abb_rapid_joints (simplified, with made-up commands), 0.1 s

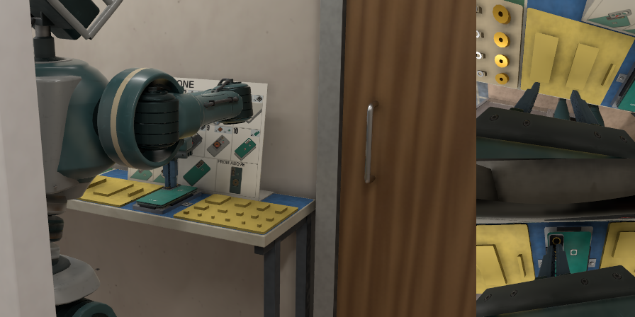R joints 87 1 -98 68 -90 81 -125, 490 55 36, 0 0 -100, 22 -98 0, 4. L joints 94 63 -97 118 -90 86 -124, 396 262 86, 0 0 -100, 1 -100 0, 60. Torso joints 391. Base. Camera -867 -924 527, 84 48 -25, 49 -87 -1
T_ROB_R: MoveAbsJ [87.1,0.6,-98.0,68.0,-89.8,81.3,-124.8], v10, fine, tool0;
T_ROB_R: g_MoveTo 4.5;
T_ROB_L: MoveAbsJ [94.0,62.7,-97.3,117.8,-90.3,85.9,-124.4], v10, fine, tool0;
T_ROB_L: g_MoveTo 60.4;
Set_torso [391.0];
Set_base [0.0,0.0,0.0];

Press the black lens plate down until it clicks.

T_ROB_R: MoveAbsJ [86.3,0.2,-98.4,67.2,-89.9,80.9,-125.2], v60, fine, tool0;
T_ROB_R: g_MoveTo 7.2;
T_ROB_L: MoveAbsJ [94.0,62.6,-97.3,117.5,-90.1,86.0,-124.7], v20, fine, tool0;
Set_torso [390.1];
Set_base [0.1,-0.1,0.0];
